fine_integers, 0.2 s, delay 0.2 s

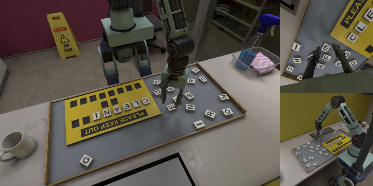R 525 71 842, 0 0 -100, -70 -71 1, 49. Base. Camera 904 -190 1400, -64 20 -74, 33 94 -4
52507,7094,84176,29037,-11850,-31,4897,0,0,0

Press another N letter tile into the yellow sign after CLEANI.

54729,16265,83052,30135,-8827,33,4897,-13,4,-1
